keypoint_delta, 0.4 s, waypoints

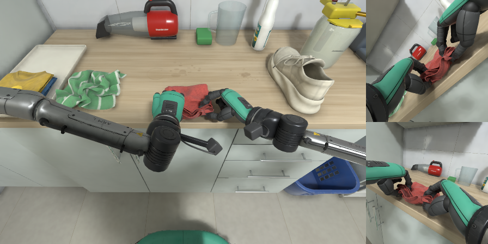R 66 390 337, -65 71 26, -19 -49 85, 4, tips 17 40 122, 24 58 125, 6 59 124, -10 43 56, -22 42 51. L -28 392 336, -11 85 51, -16 49 -86, 4, tips 16 -40 122, 23 -59 125, 6 -58 124, -10 -43 56, -22 -41 51. Base. Head 0 46. Camera 1292, 0 80 60, 100 0 0

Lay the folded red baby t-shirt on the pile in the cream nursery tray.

R500498500499498504501503496t501513495i498491497m499494497r500500500l500500500 L500498500501498504500503496t501485495i499510497m499510496r500500500l501501501 B500500500
